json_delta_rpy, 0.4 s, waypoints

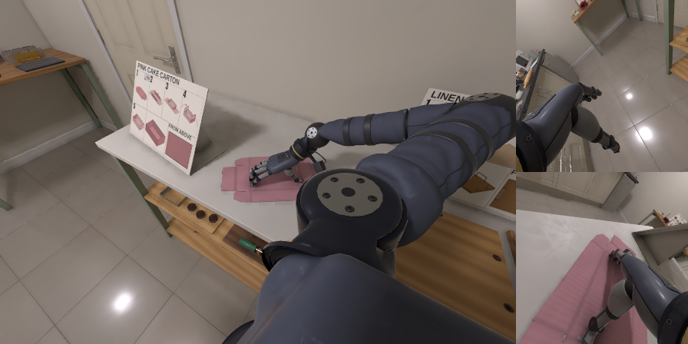R 276 -483 -6, 2 0 -100, 80 60 2, 96, tips 15 -37 105, 21 131 107, 5 132 108, -13 131 104, -31 125 83. L 534 233 118, 0 0 -100, -100 1 0, 96, tips 15 12 123, 21 -106 124, 4 -106 125, -13 -107 122, -28 -104 102. Base. Head -58 46. Camera 93 -66 525, 37 -59 -72, -85 -53 0

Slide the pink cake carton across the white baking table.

{"right": {"position": {"x": 9.1, "y": 8.0, "z": -7.2}, "rotation": {"roll": 0.7, "pitch": -0.1, "yaw": 1.3}, "thumb": {"thumb_x": 6.0, "thumb_y": 2.0, "thumb_z": 2.0}, "index": {"index_x": -0.2, "index_y": -1.3, "index_z": 0.1}, "middle": {"middle_x": 2.8, "middle_y": -3.2, "middle_z": 2.5}, "little": {"little_x": 0.5, "little_y": -0.4, "little_z": 0.3}}, "left": {"position": {"x": 1.7, "y": -4.8, "z": 1.3}, "rotation": {"roll": 0.0, "pitch": 0.0, "yaw": -0.5}}, "base": {"forward": 0.1, "left": 0.0, "turn_left": -1.7}}
